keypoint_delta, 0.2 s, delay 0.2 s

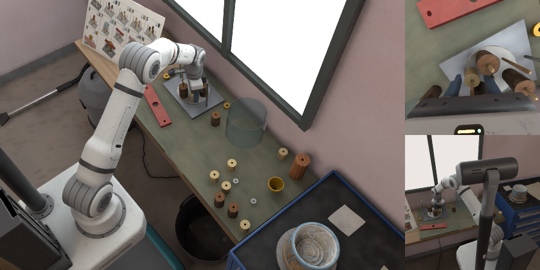R -28 1219 994, 0 100 0, -23 0 97, 52. Base. Camera 1285, 0 84 55, 100 0 0

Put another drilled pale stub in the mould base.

R500457500
